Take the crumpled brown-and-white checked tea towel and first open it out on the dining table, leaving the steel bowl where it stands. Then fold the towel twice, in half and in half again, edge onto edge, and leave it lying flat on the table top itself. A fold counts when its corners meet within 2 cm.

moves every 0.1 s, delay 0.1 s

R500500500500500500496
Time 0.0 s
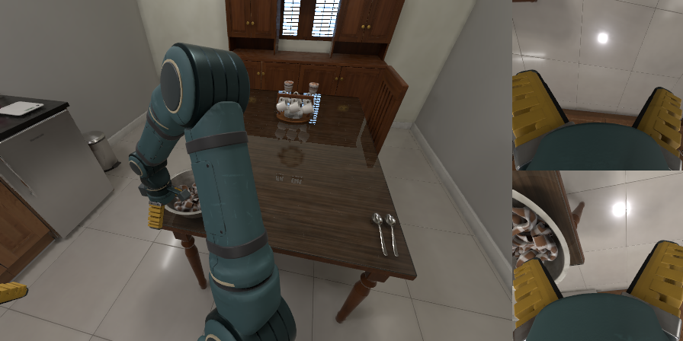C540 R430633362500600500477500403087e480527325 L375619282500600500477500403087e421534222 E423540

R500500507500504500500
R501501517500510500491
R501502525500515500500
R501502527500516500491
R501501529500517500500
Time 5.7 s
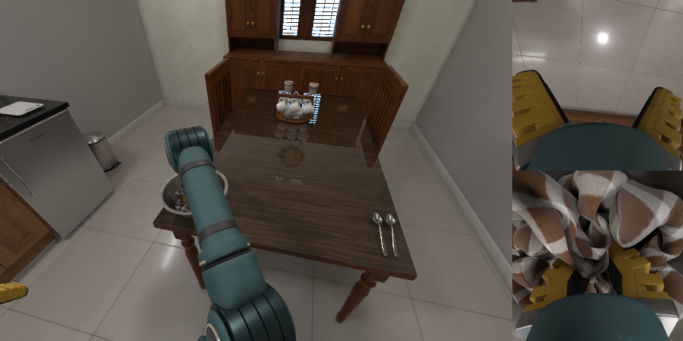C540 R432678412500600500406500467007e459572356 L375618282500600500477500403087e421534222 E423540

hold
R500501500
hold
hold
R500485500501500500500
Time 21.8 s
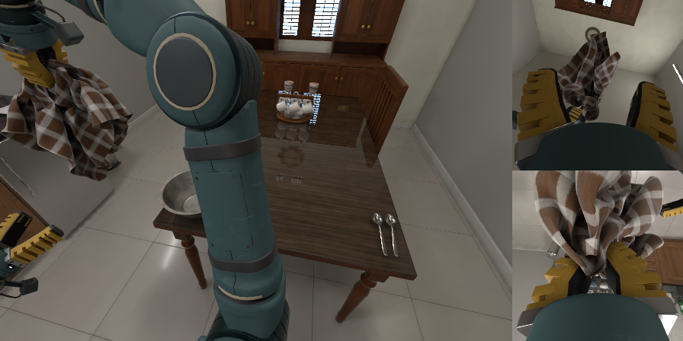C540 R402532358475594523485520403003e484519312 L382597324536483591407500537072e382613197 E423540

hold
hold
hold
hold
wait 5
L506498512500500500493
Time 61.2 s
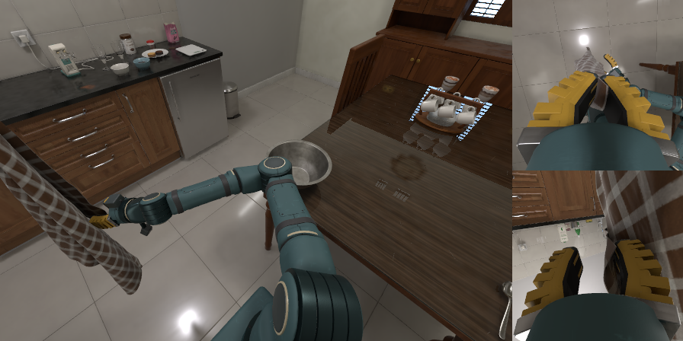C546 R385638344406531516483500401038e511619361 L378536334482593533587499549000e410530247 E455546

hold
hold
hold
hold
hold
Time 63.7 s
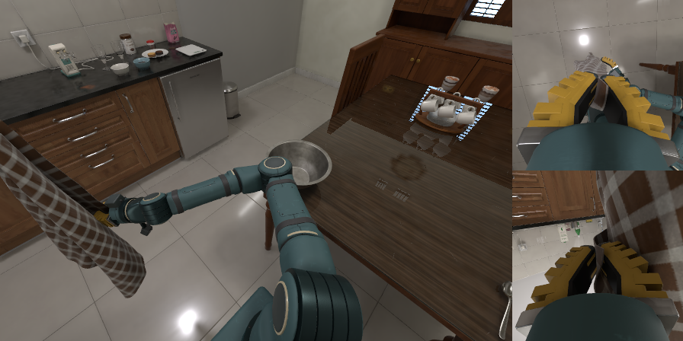C546 R385638344406531516483500401000e512619361 L378536334482593533587499549000e410530247 E455546

hold
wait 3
Re501510498
Re502518496
R502500501e504518496 L501501500
R514497507502501501500e515504500 L504503502500501500500
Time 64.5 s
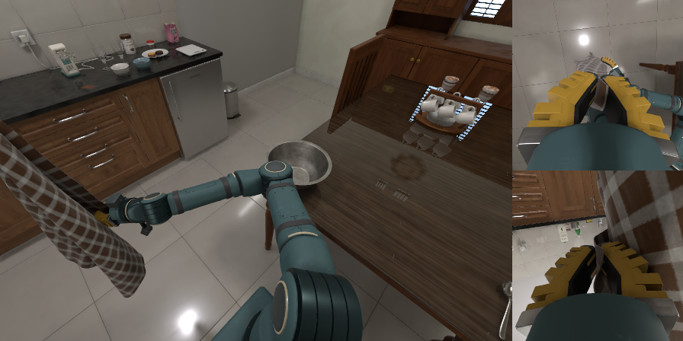C546 R385638344406531516483500401000e512624359 L378537334482593533587499549000e411530247 E455546

R527494514503502501500e529495503 L507506504501502500500
R539491520503502499500e540484504 L511509506501503501500
R543490522502502496500 L512510506501503501500
R546490524502501495500 L512510506501503500500
R546491524502501495500e546464498 L513511507500503500500
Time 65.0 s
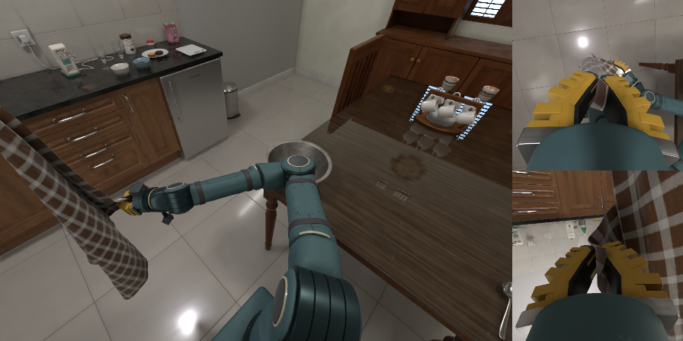C546 R402634352408533521480505402000e527618361 L382541337483592535589499545000e410529245 E455546

R547491524503502496500e548466494 L513511507500503500500
R545491523503502497500e545469490 L513511507501503500500e497501497
R547490521503502498500e547473485 L513512507501504500500
R547488519504502500500e548480481 L515510507501504500500
R549492516504502502500 L518513507501504500500e501497496
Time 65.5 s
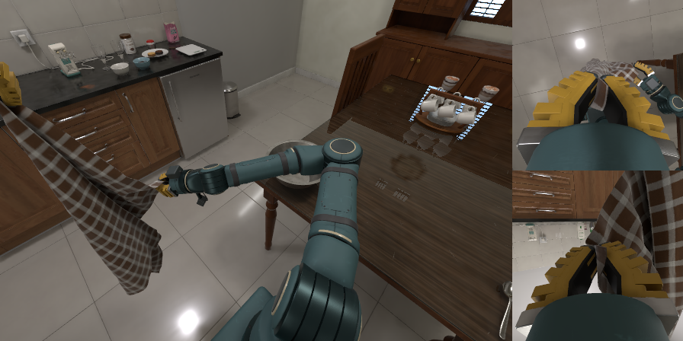C546 R431628365411537526477512404000e558598354 L390547341485592537592499539000e410529244 E455546

R549490513503501504500 L519513508502505501500
R550490508502500506500 L520513507502505501500
R550491505502499508500 L522514507502505500500
R551491502502500509500 L525514509503506500500
R551491499501500509500 L526515509503506501500
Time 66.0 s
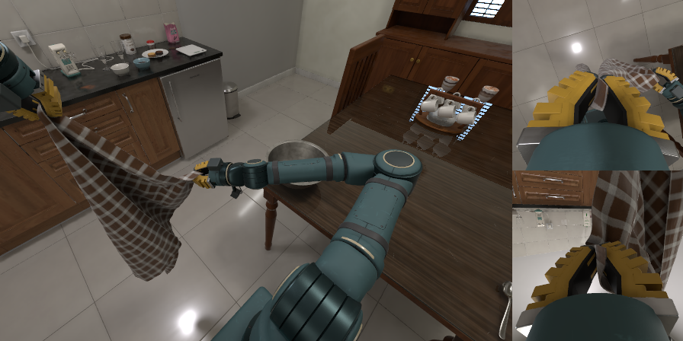C546 R457624368407525528474514404000e584597335 L402555345488590542595499530000e411527241 E455546

R547491496497496506500 L525514507502506501500
R539493494493491502500 L522511506502505500500
R533495494491490498500 L518511506502505500500
R528496494490491493500e492429483 L516509505502504500500
R522497496492494488500e480422487 L513506504501503500500
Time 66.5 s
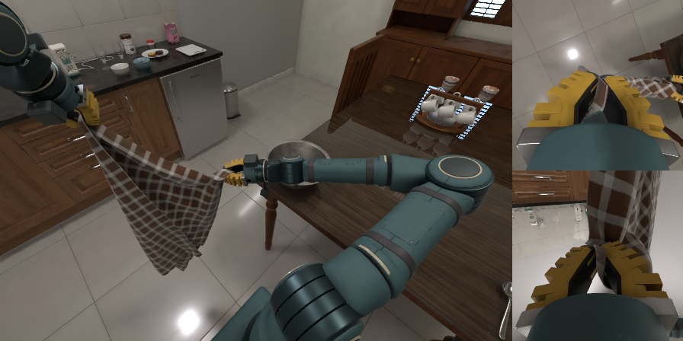C546 R477620365404524516485503401000e594583321 L412561348491588546598499521000e412527241 E455546

R516497497495497484500e470426489 L509505503501502500500
R514498498496498481500e464430487 L508505502501502500500
R514498497496498481500e459436486 L508504502501502500500
R514498497496499481500e456443485 L509504502501502500500
R514498497496499481500e453448485 L509505503501502500500
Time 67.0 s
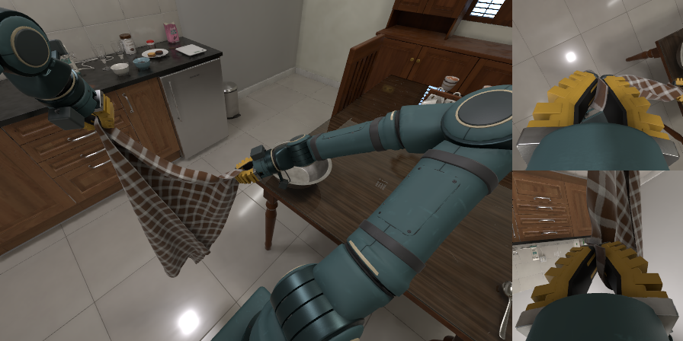C546 R487619363418556507490497401000e574540312 L418564349493587548598498517000e412527242 E455546

R514498497497499481500 L508505502501502500500
R514498497497500481500 L508504502501502500500
R515498496497500481500 L509504502501502500500
R515498496498500481500e439469483 L508504503501502500500
R515498496498500481500e442476484 L508504503501502500500
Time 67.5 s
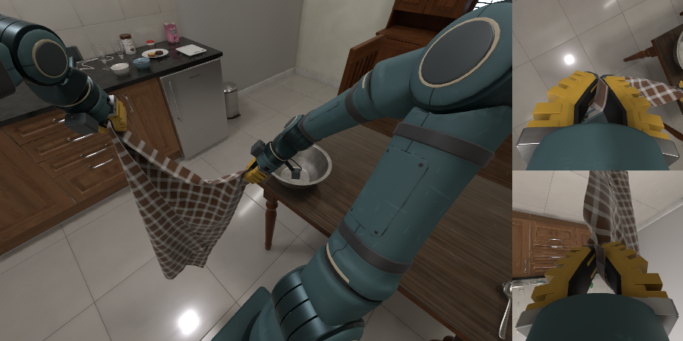C546 R495618361442582502489495401000e545519304 L422566351495587550599498514000e413527243 E455546

R515497497498500481500e457484485 L509505502501502500500
R519496496498500482500e469490486 L512506503501503501500
R524496494497500484500e477492487 L515507504501504501500
R535495491496500488500e480493486 L521511506502505500500
R545493489496501492500 L526514508503506500500
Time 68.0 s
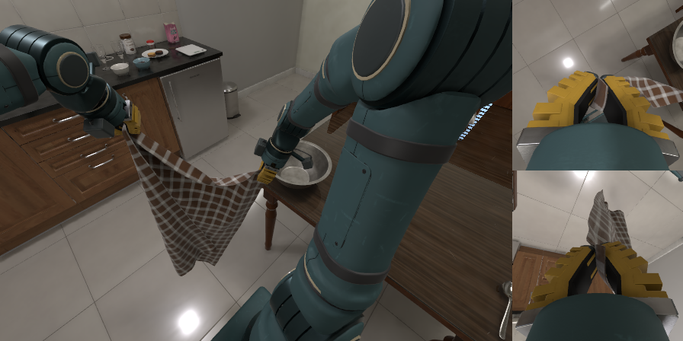C546 R504616359467594499487494401000e530514298 L428569352497586552600499509000e413527244 E455546

R550493486495502494500 L532516509503508501500
R549494484495502495500 L534517509504508500500
R550496481494503496500e491498495 L535519509504509500500
R548497479494504496500e498499497 L535519509504510500500
R548498477494505497500e504499498 L539521510505511499500
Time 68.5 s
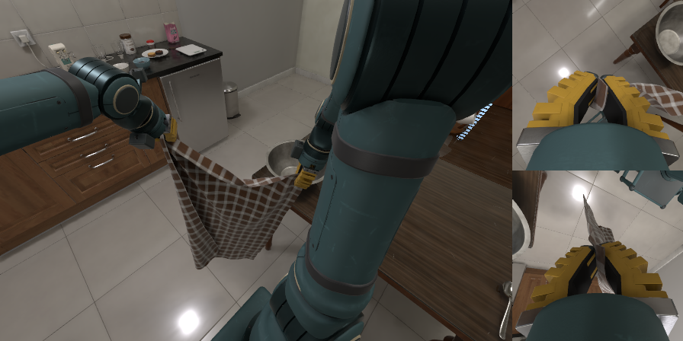C546 R533613349477597490480486403000e523512292 L448580357506582557600499492000e417529251 E455546

R546500476494505499500e506500500 L540521510505511499500
R545501472493507499500e510501501 L542523509505512499500
R543502470493508500500e513501501 L544524510506513498500
R540504469493508501500e514502502 L544523509506514498500
R541505467493509501500e517503502 L545525509506515498500
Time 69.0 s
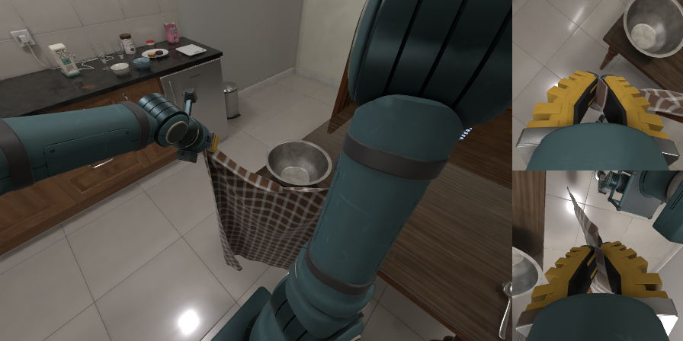C546 R556613333475595482468475409000e528512292 L471592362521575562595498469000e420534261 E455546

R539506467494509501500 L546525508506515498500
R538507467495509501500 L546526507506514497500
R537508466496509501500 L546526504506514497500
R536509467497508501500 L545526502506514497500
R534510468498508500500 L545526498506514497500
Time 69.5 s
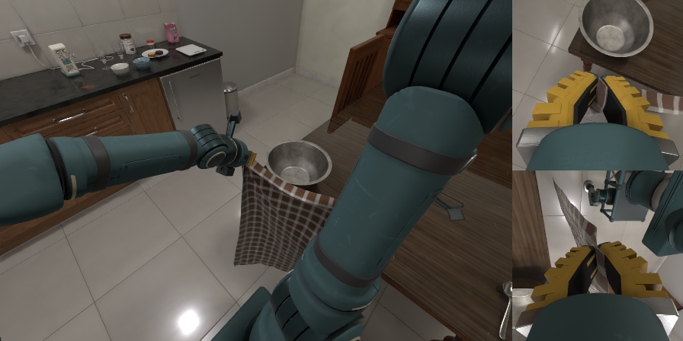C546 R576617315469593479455467417000e538514294 L495606365541567562584499445000e427541273 E455546

R534511469500508498500 L545526496505514496500
R532512470502508497500 L544525493505513496500
R531514469504508497500 L544527491505513496500
R531515470505507497500 L545526488505514496500
R530514471505507497500 L542525488504513496500
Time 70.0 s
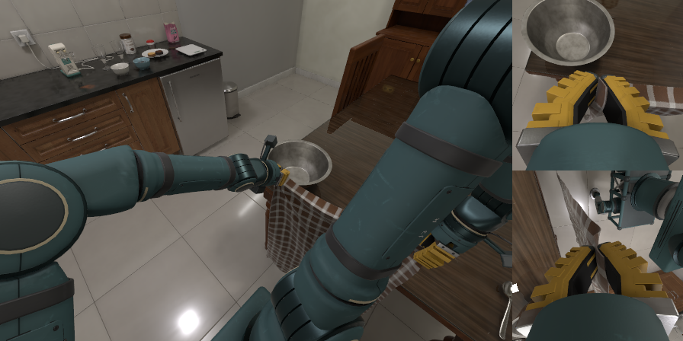C546 R592623300470594487443471423000e546517295 L517619362559559555569499428000e439545280 E455546

R526512474504506497500 L536523490503511496500
R522511478504506497500e518509505 L531520491503510497500e530509508
R513506488e510506505 L518511495e520504504
R505502496 L507503498501502499500
hold
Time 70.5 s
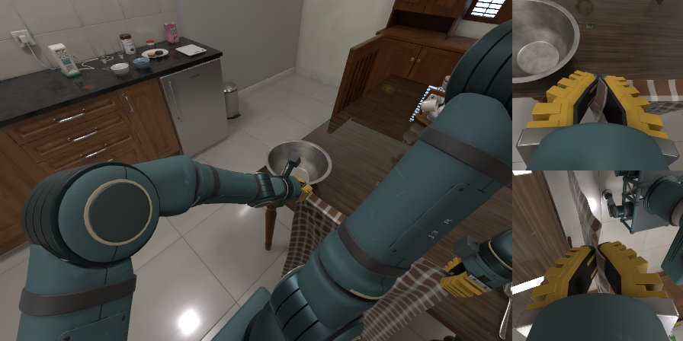C546 R602628289473596496435478427000e556521296 L532628357570553548556500417000e454549284 E455546

hold
hold
E486504
R500500500 E459510
E425519
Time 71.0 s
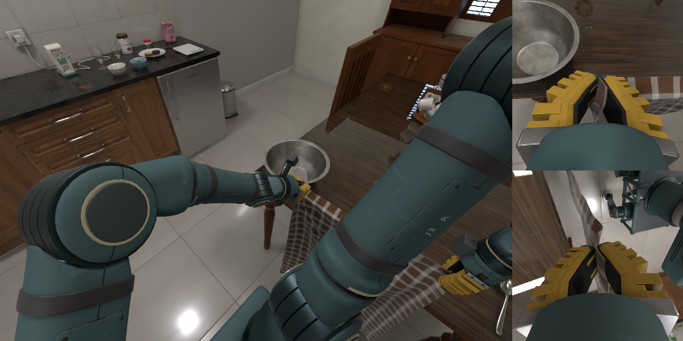C547 R599628295473596494439478424000e553521300 L526628359568553551560500420000e452549282 E452547

E397526
E383529
L500500500 E388528
E410522
E445514
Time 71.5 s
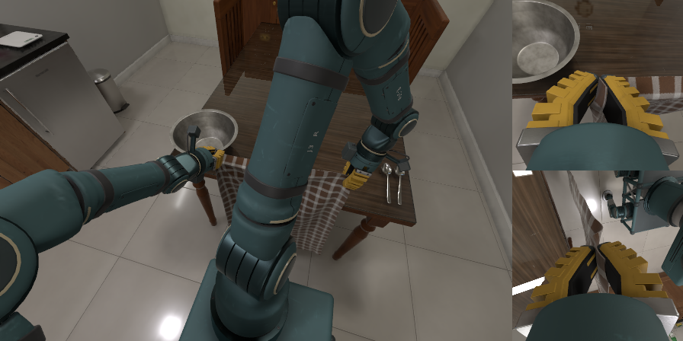C555 R550626342480596481488478403000e508518322 L454625358530553579593500464000e431546253 E420555

hold
hold
hold
hold
hold
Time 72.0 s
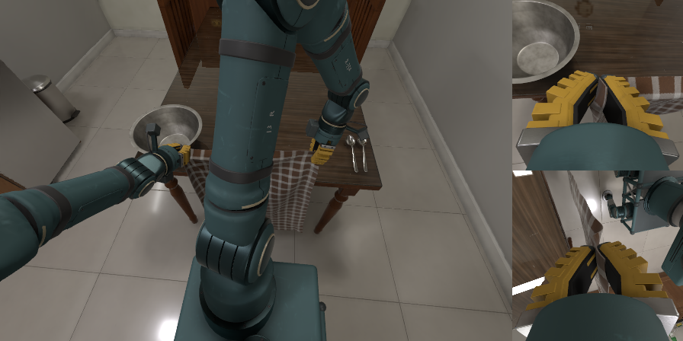C556 R540625347482596479497478402000e500518323 L442625353523553582596500473000e430546248 E415556

hold
hold
hold
L500501500
R500504500e500504500 L500505500e500504500
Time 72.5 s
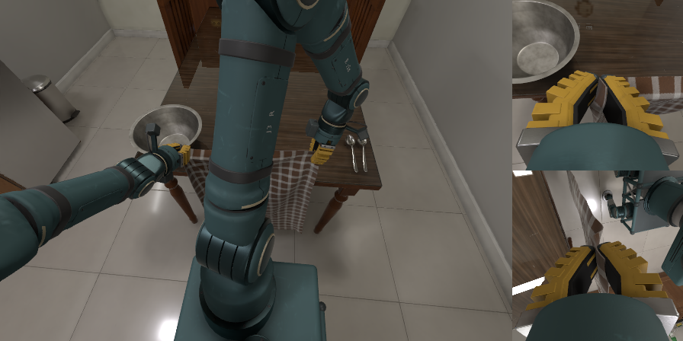C556 R540625347482596479498478402000e500518323 L442625353523553582596500473000e430546248 E415556

R500512500e500512500 L500512500e500512500
R500520500e500519500 L500520500e500519500
R500525500e501523502 L500525500e501522502
R500525500e501522502 L500525500e502522502
R500523500e501522501 L500523500e501521501
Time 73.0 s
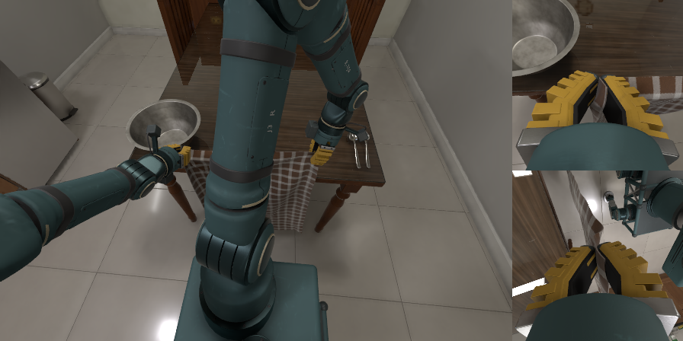C556 R540627347482596479497478402000e500517324 L442626353523553582596500473000e430545248 E415556

R500520500e500520499 L500520500e500520500
R500519500e499520499 L500519500e500520499
R500519500e499520498 L500519500e500521499
R500516500e498519496 L500516500e498520497
Re498511496 L500508500e498511497
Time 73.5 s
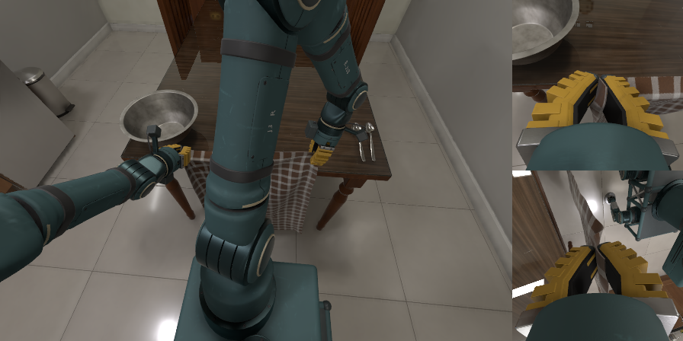C556 R539626347482596479498478402000e500518323 L442626353523553582596500473000e430546248 E415556

Le500503499
R501500500 L500499500500500501500
hold
hold
hold
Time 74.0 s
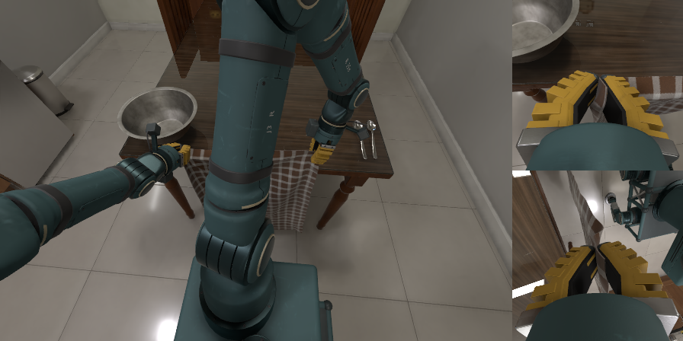C556 R540625347482596479498478402000e500518323 L442625354523553582596500473000e430546248 E415556

hold
R503511512498501498500 L503511511501502499500
R506522525496501496500 L507522523503503499500
R507530537495500494500 L509531532504504498500
R508531541495500494500 L510530534505505498500
R506528543496498495500 L507527530505505499500
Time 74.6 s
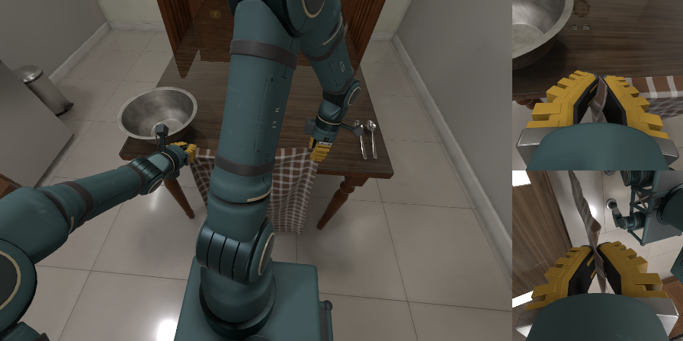C556 R542635358488596473495473404000e504528336 L445634363528549583595499468000e430561258 E415556

R504523546498495495500 L507523526504504499500
R503518547499492496500 L506517521503504499500
R502513547500491498500 L504513517502504499500
R502511547500490498500 L503510515501503500500
R501511547501489498500 L504510514501503500500
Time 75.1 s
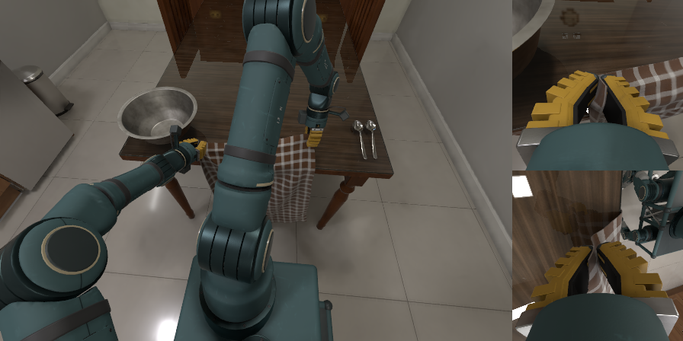C556 R544644380497595469503469405000e506540348 L449644375535544583592500462000e433573266 E415556

R500511548501489498500 L504509514502503499500
R500510548501489499500 L503510514502503499500
R500510548501489499500 L503510514501503499500
R498510547502490499500 L503509514501503500500
R492508545506491500500 L503507511501502500500
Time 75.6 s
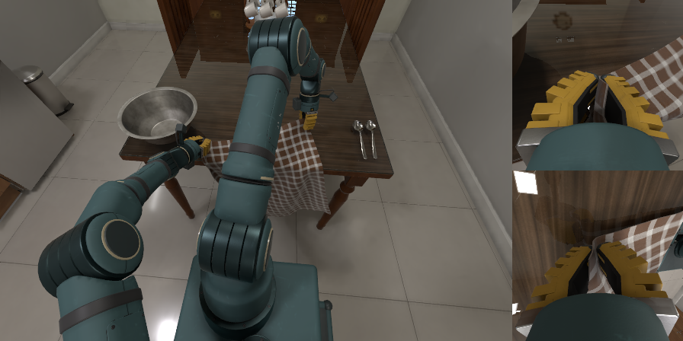C556 R545650406505595470521469407000e507557359 L451649382540542582590499456000e440583272 E415556

R487506543510493501500 L503505508501501500500
R482504542513494502500 L503504506
R479505541514494503500 L502504506
R477504541515494503500 L502504506
R478504541515495503500 L502503506
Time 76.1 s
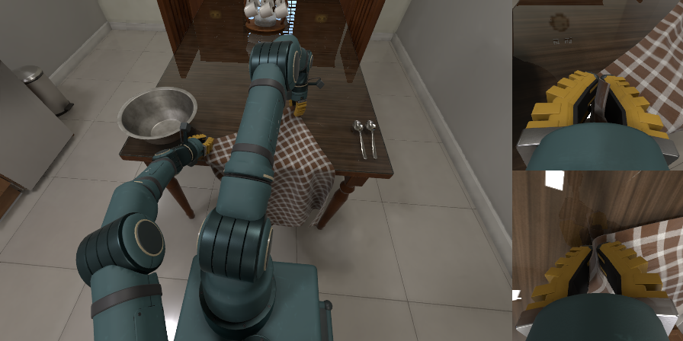C556 R537654431506599490535489407000e506570365 L452652387542541581589500454000e445592275 E415556

R477504541515495504500 L503503505
R478504540515494504500 L502503505
R479503538515494503500 L502503505
R482503532512496503500 L502504504
R489502520508498502500
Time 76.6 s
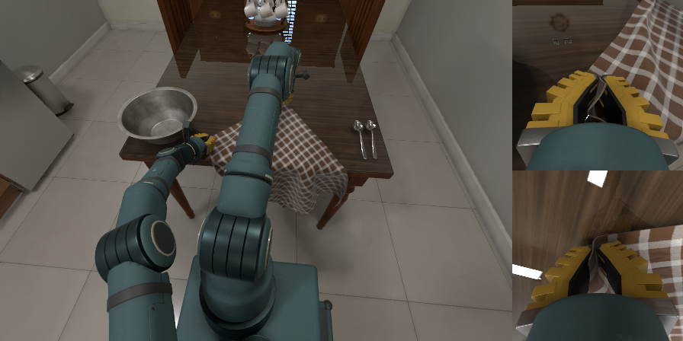C556 R525656452500599516544515411000e505580367 L454654390542541581589500454000e448596276 E415556

L500500501
hold
hold
hold
hold
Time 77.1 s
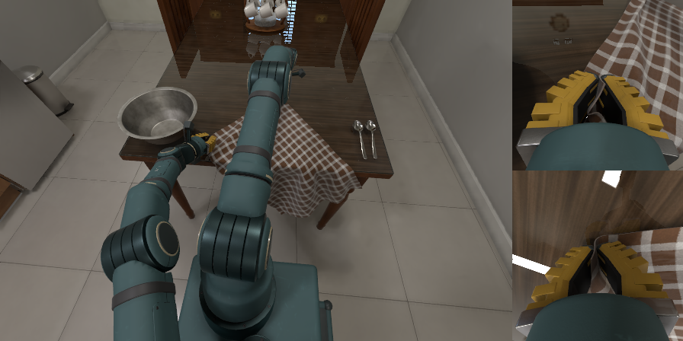C556 R523656455498598521545519413000e505580367 L454654390542541581589500454000e448597276 E415556

R500500500
hold
hold
hold
hold
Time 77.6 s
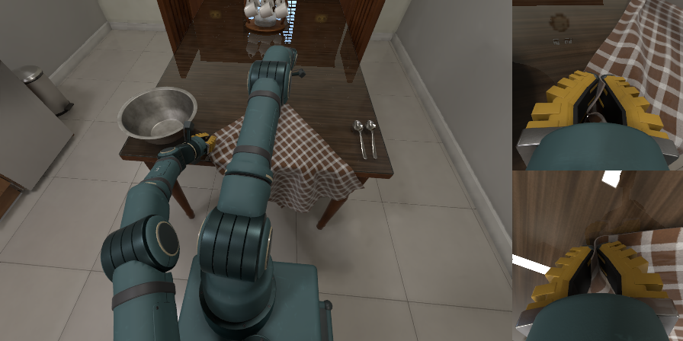C556 R523656455498598521545520413000e505580367 L454654390542541581589500454000e448597276 E415556

hold
hold
hold
hold
hold
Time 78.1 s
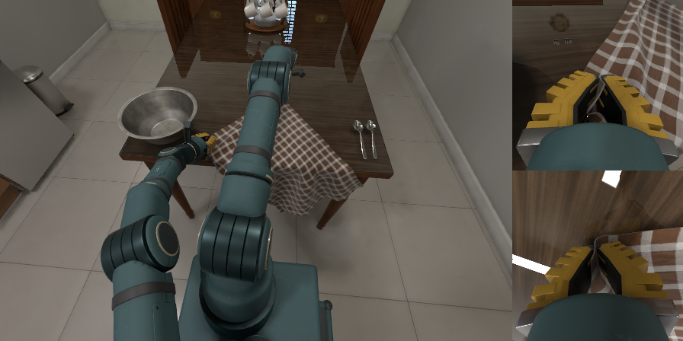C556 R523656455498598521545520413000e505580367 L454654390542541581589500454000e448597276 E415556

hold
hold
hold
hold
hold
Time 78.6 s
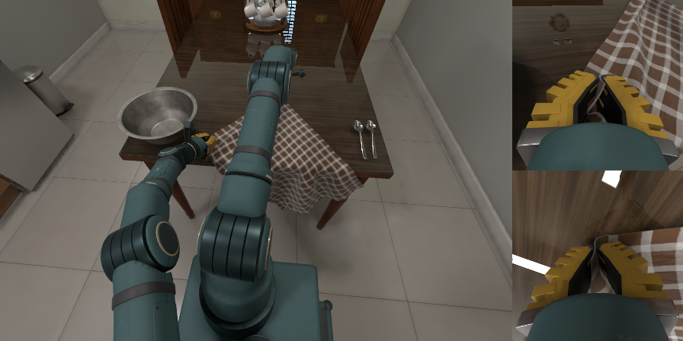C556 R523656455498598521545519413000e505580367 L454654390542541581589500454000e448597276 E415556

hold
hold
hold
hold
hold
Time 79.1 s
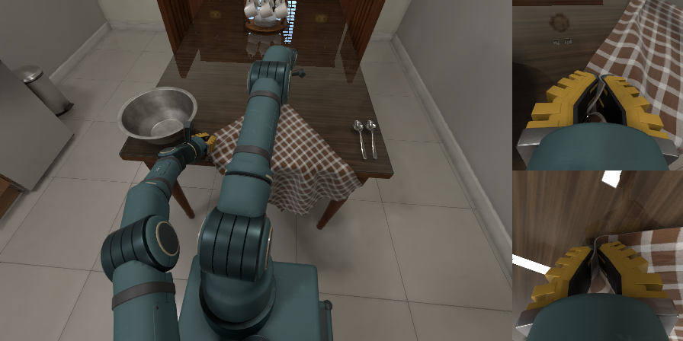C556 R523656455498598521545519413000e505580367 L454654390542541581589500454000e448597276 E415556

hold
hold
hold
hold
hold
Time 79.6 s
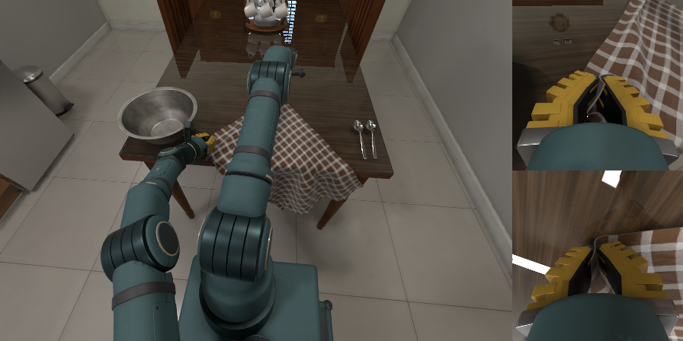C556 R523656455498598521545519413000e505580367 L454654390542541581589500454000e448597276 E415556

hold
hold
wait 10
L500500500500500500513
hold
hold
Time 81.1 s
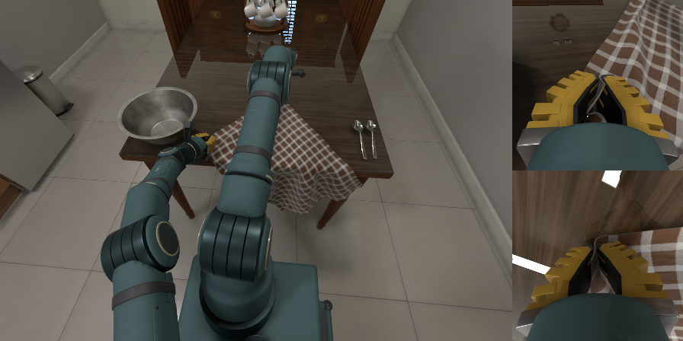C556 R523656455498598521545519413000e505580367 L454654390542541581589500454000e448597276 E415556

hold
hold
hold
L500500500500500500511
hold
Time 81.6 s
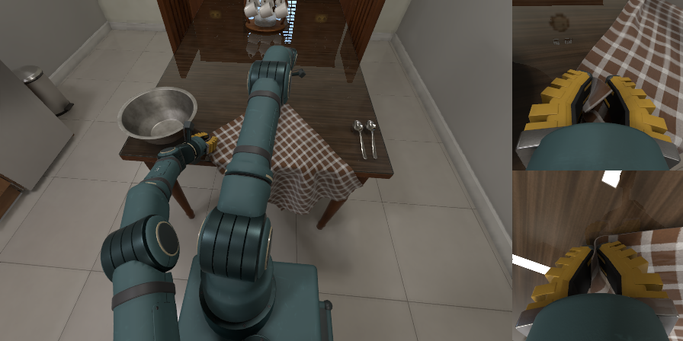C556 R523656455498598521545519413000e505580367 L454654390542541581589500454022e448597276 E415556

hold
hold
L500500500500500500509
L499499498
L495494491
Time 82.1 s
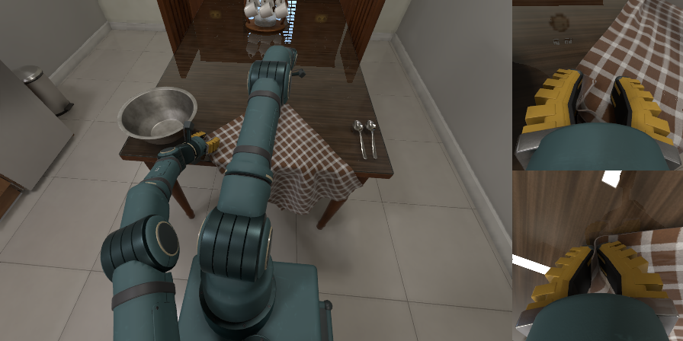C556 R523656455498598521545519413000e505580367 L454654390542541581589500454038e448597276 E415556

L488486479
L488480468500501499500
L497479460499503500500
R499500502501499500500 L510482458499505501500e473457475
R496500507505497499500 L525488461499507501500e482467479
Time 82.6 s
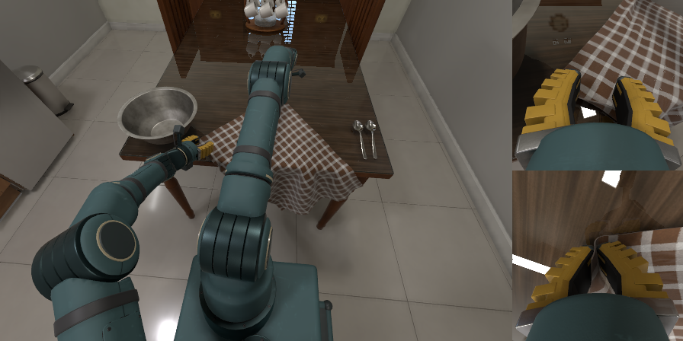C556 R524656455498598521545519413000e505580367 L450647378543541581588500453038e436579269 E415556

R492500513509495497500 L536494469498508500500e493477488
R488499518513493496500 L545498481498507500500
R487498521515492496500 L549501494499505501500
R486499522515491496500 L550504505499503501500
R486499522516491495500 L548506514499502500500
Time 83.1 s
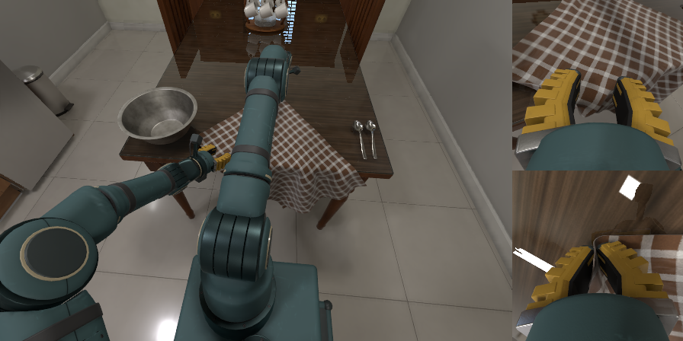C556 R518656464500592540556533424000e503579368 L472644364551543574583500443038e435569265 E415556

R485499522516492495500 L548507519
R484498523516492495500 L544508520
R482498523515492494500 L537506518
R479499524515492493500 L527504513
R477499524515492493500 L512502506
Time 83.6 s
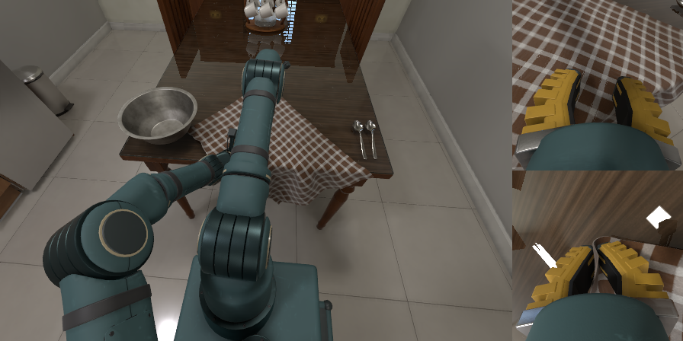C556 R511655475501578562569544443000e501581368 L493647373552544573582500442038e447575273 E415556

R474499524515492492500
R473499525514493491500
R473499524513494492500
R473499523512494492500
R479499517510495493500 L500500500
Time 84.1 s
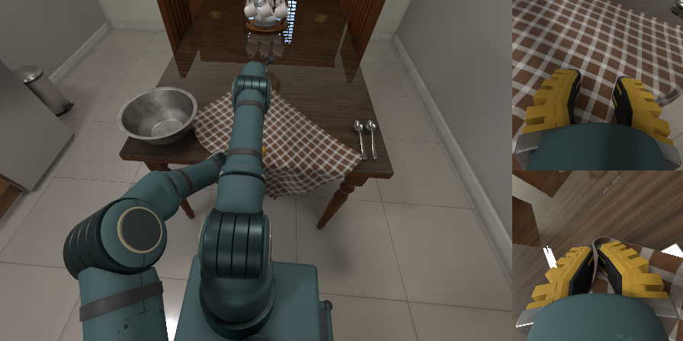C556 R496654489502559581583545466000e491597371 L496648374552544573582500442038e449576274 E415556

R488499509
hold
hold
hold
hold
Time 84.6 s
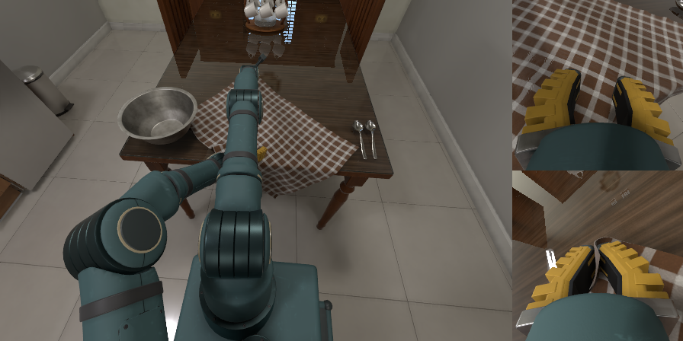C556 R492654492502553585586542472000e489601371 L496648374552544573582500442038e449576274 E415556

hold
hold
hold
hold
hold
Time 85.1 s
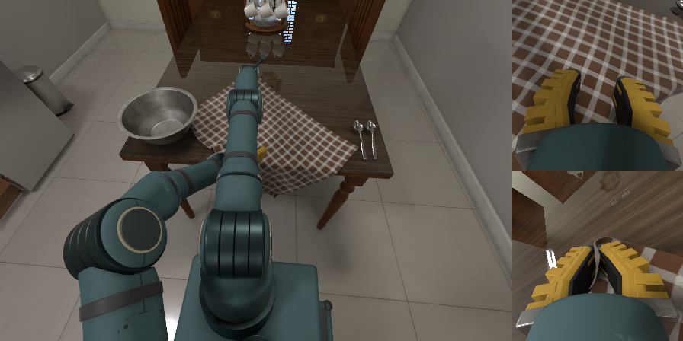C556 R492654492502553585586543472000e489601371 L496648374552544573582500442038e449576274 E415556

L500509501
L500518502
L501523503
L500520502
L500512501
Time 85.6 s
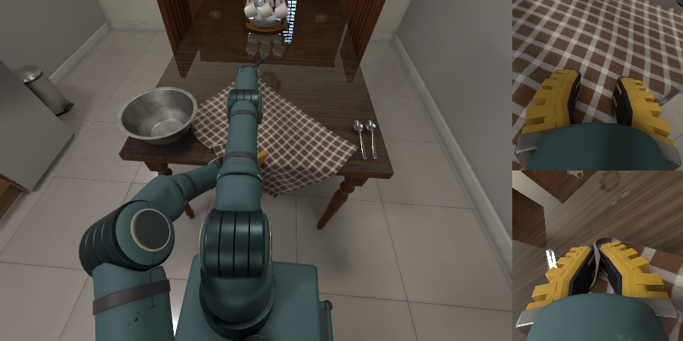C556 R492654492502553585586543472000e489601371 L496656375552544573582500442038e451582276 E415556

R500500500
hold
hold
hold
hold
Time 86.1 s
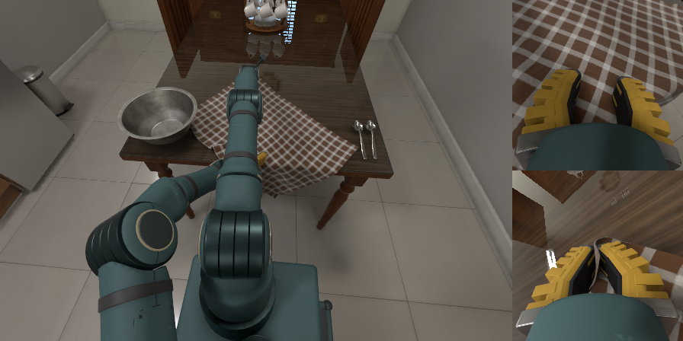C556 R492654492502553585586543472000e489601371 L496657375552544574582500442038e451583276 E415556

hold
hold
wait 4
R500500500500500500512
hold
hold
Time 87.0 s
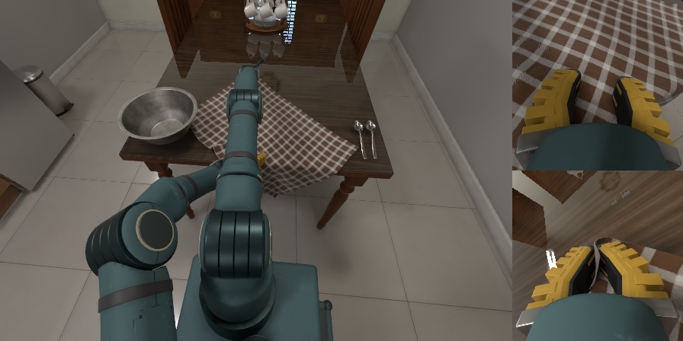C556 R492654492502553585586543472003e489601371 L496657375552544574582500442038e451583276 E415556

hold
R500501500500500500511
hold
R500501500500500500508
R498500501
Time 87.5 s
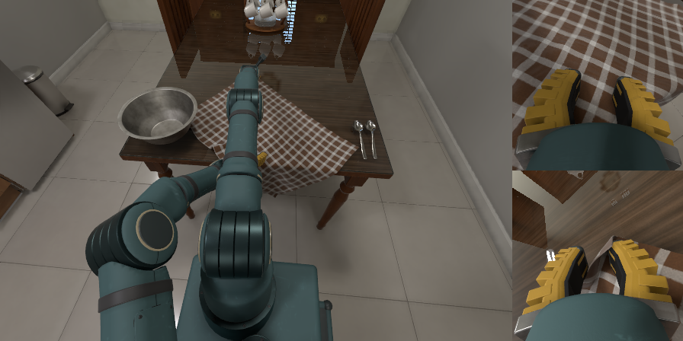C556 R492653493502553585586543472035e489601371 L496657375552544574582500442038e451583276 E415556

R496501502
R489496504
R481489506500500500506
R480475504
R486461499499501500506 L500501500
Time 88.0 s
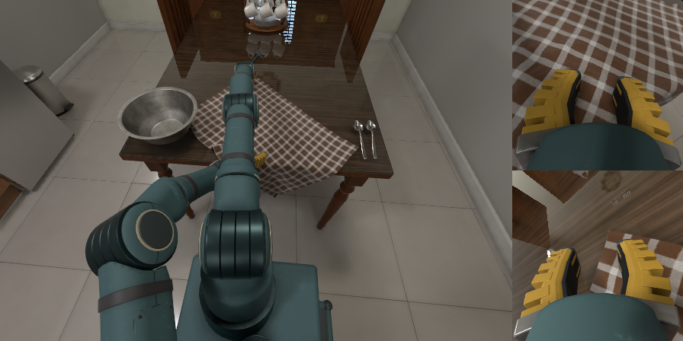C556 R485649494502553585586542472043e485602371 L496657375552544574582500442038e451583276 E415556

R497459490497502499500
R507474479495504498500
R514485473493505497504
R520490466492507496500
R526495458490509495504
